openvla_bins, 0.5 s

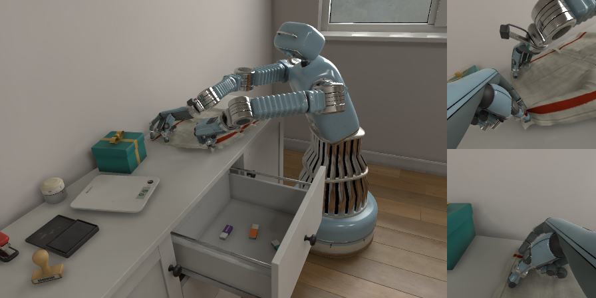R -249 -47 1315, -25 97 -8, -88 -19 44, 26, tips 18 54 128, 17 125 127, 7 69 82, -9 63 71, -21 60 63. L -47 -18 1186, 17 74 65, 86 21 -47, 0, tips 18 -81 126, 18 -97 128, 7 -71 80, -9 -65 58, -22 -62 51. Camera 806, -7 -88 -48

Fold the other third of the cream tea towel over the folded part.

130 129 127 128 128 128 13 128 131 129 128 126 128 128 128 128 128 128 128 128 128 128 125 127 130 128 128 128 0 128 128 128 128 128 128 128 128 128 128 128 128 128 128 128
